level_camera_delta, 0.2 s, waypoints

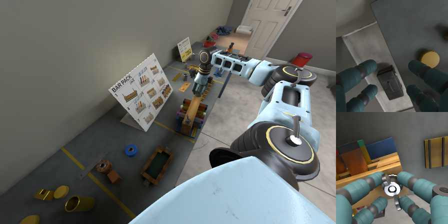R 190 447 535, 0 100 0, 65 0 76, 14, tips 19 -16 132, 19 14 131, -19 17 132, -19 -14 131. L -617 400 -89, 0 100 0, 81 0 58, 38, tips 19 27 131, 19 -26 131, -19 -27 131, -19 27 132. Base. Head -35 50. Camera 580, 0 76 65, 100 0 0

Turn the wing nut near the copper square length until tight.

R500500500500470500498t500507495i500506500m500484491r500494500 L500500499499500500501t500500500i500500500m500500500r500500500 B500501500 E501500
